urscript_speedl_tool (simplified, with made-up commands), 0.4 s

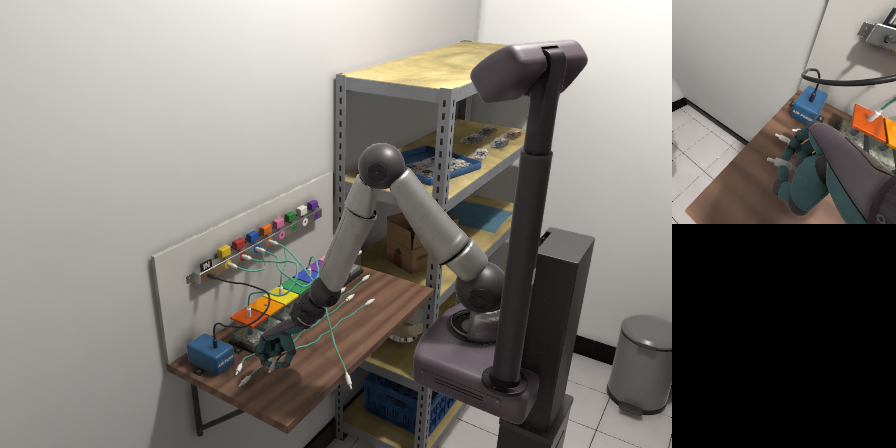R -152 938 1217, -9 92 -39, -92 7 38, 1, tips 18 35 106, 19 56 107, 6 45 62, -10 43 56, -22 42 51. Base. Camera 1854, 0 41 91, 100 0 0

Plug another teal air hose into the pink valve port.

speedl(in_tool([-0.002, -0.038, -0.231, -0.06, -0.30, 0.58]), a=5)
rq_move(255)
set_thumb([0.003, 0.018, -0.012])
set_index([0.003, -0.015, -0.011])
set_middle([0.000, 0.000, 0.000])
set_ring([0.000, 0.000, 0.000])
set_little([0.000, 0.000, 0.000])
set_base([0.000, 0.000, 0.000])
